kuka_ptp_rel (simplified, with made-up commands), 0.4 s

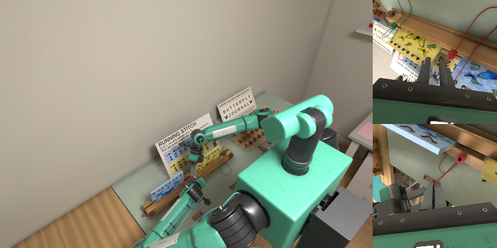R joints 65 23 -84 90 -89 69 -150, 528 34 170, -24 43 -87, 44 -75 -49, 2. L joints 38 43 -78 120 10 -44 -98, 494 37 148, 57 -57 -60, 32 82 -47, 18. Torso joints 788. Base. Camera -138 554 1279, 60 -45 -66, -63 -77 -5

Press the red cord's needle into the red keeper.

R: PTP_REL {A1 0.01, A2 0.00, A3 -0.01, A4 0.05, A5 -0.03, A6 -0.01, A7 0.05}
R: GRIP(0.0)
L: PTP_REL {A1 -0.21, A2 1.73, A3 0.18, A4 2.37, A5 -0.02, A6 -0.62, A7 0.29}
